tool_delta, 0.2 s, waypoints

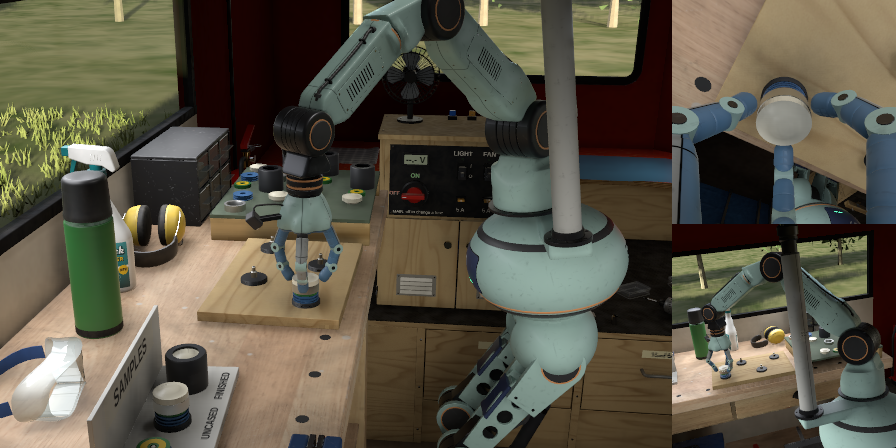R -52 538 1272, 0 100 1, 7 -1 100, 50, tips 0 -33 146, 28 17 146, -29 16 146. Base. Camera 609, 0 33 94, 100 0 0

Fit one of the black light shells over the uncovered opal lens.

R500500498500500500502t500499500i501500500m499501500 B500500500
